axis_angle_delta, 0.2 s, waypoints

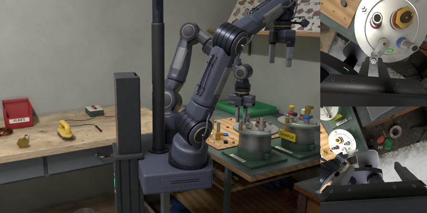R 413 -162 495, 0 0 -100, 0 -100 0, 110. L 367 52 204, 0 0 -100, 69 -72 0, 21. Base. Camera -293 -1360 655, 19 95 -25, 98 -20 -1

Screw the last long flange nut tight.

right position: 0.0 0.0 0.0; rotation: 0.03 -1.00 0.04 0.1
left position: 0.0 0.0 0.0; rotation: 0.00 0.00 1.00 28.5
base: 0.0 0.0 0.0
